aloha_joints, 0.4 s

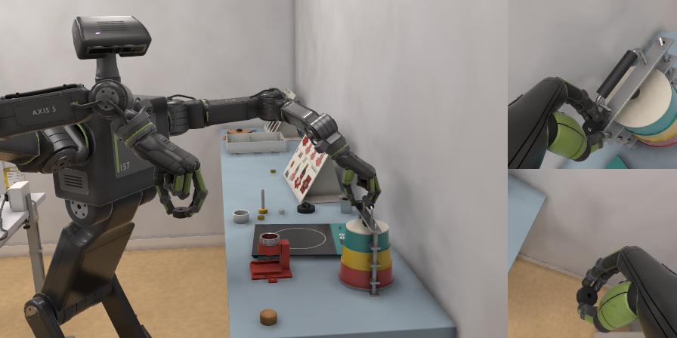R joints 137 67 -120 106 99 -62 17, 489 -301 350, 1 0 -100, 94 35 1, 21, tips 16 28 124, 25 63 126, 6 64 125, -11 43 56, -22 42 51. L joints 94 55 -99 92 -119 62 -123, 593 317 191, 0 2 -100, -98 -20 -1, 16, tips 15 -31 124, 23 -58 123, 6 -67 126, -10 -43 56, -22 -42 51. Torso joints 463. Base. Camera 1086 -1016 664, -51 82 -26, 85 52 -3
[1.648, 0.959, -1.726, 1.605, -2.077, 1.080, -2.144, 0.17, 0.015, -0.031, 0.124, 0.023, -0.058, 0.123, 0.006, -0.067, 0.126, -0.010, -0.043, 0.056, -0.022, -0.042, 0.051, 2.383, 1.164, -2.099, 1.847, 1.728, -1.082, 0.298, 0.22, 0.016, 0.028, 0.124, 0.025, 0.063, 0.126, 0.006, 0.064, 0.125, -0.011, 0.043, 0.056, -0.022, 0.042, 0.051, 0.463, 0.000, 0.000, 0.000]

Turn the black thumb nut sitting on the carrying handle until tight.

[1.636, 1.003, -1.707, 1.572, -1.927, 0.952, -2.484, 0.00, 0.008, -0.044, 0.119, 0.023, -0.055, 0.122, 0.006, -0.055, 0.121, -0.010, -0.043, 0.056, -0.021, -0.041, 0.051, 2.383, 1.164, -2.099, 1.847, 1.728, -1.082, 0.298, 0.06, 0.018, 0.052, 0.115, 0.022, 0.050, 0.122, 0.006, 0.054, 0.121, -0.010, 0.042, 0.056, -0.022, 0.041, 0.051, 0.463, 0.000, 0.000, 0.000]
